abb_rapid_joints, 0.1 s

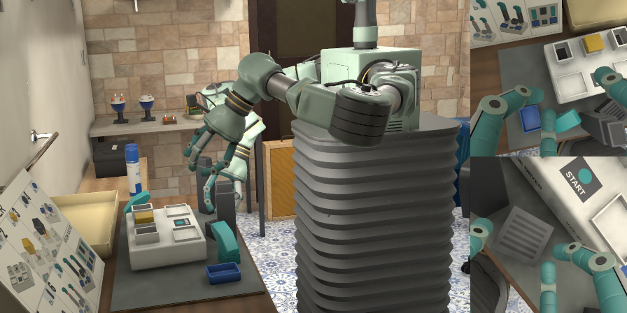R joints 80 17 -102 120 -165 93 -34, 461 29 855, 46 23 -86, 45 -89 1, 51, tips 0 -73 147, 12 7 147, -12 7 147. L joints 88 58 -75 128 -144 98 -32, 521 238 1038, 58 -12 -81, 23 -93 30, 48, tips 0 62 147, 13 -7 147, -16 -10 147. Torso joints 349. Base. Camera 615 1320 1334, -16 -96 -25, -98 18 -5
T_ROB_R: MoveAbsJ [80.4,17.3,-102.1,120.4,-164.6,92.6,-33.5], vmax, fine, tool0;
T_ROB_R: g_MoveTo 50.7;
T_ROB_R: Set_thumb [0.0,-72.9,146.7];
T_ROB_R: Set_index [12.0,6.6,146.7];
T_ROB_R: Set_middle [-11.8,6.5,146.6];
T_ROB_L: MoveAbsJ [88.0,57.9,-74.9,127.5,-143.5,98.1,-31.8], vmax, fine, tool0;
T_ROB_L: g_MoveTo 48.1;
T_ROB_L: Set_thumb [0.0,62.2,146.8];
T_ROB_L: Set_index [12.8,-7.4,146.7];
T_ROB_L: Set_middle [-16.5,-9.9,146.8];
Set_torso [348.7];
Set_base [0.0,0.0,0.0];

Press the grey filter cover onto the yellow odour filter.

T_ROB_R: MoveAbsJ [79.8,17.2,-102.8,119.1,-164.4,91.0,-32.6], vmax, fine, tool0;
T_ROB_R: g_MoveTo 50.4;
T_ROB_R: Set_index [11.4,7.3,146.5];
T_ROB_R: Set_middle [-11.6,6.3,146.4];
T_ROB_L: g_MoveTo 48.5;
T_ROB_L: Set_thumb [0.0,62.7,147.0];
T_ROB_L: Set_index [13.1,-7.1,146.9];
T_ROB_L: Set_middle [-16.3,-9.9,146.9];
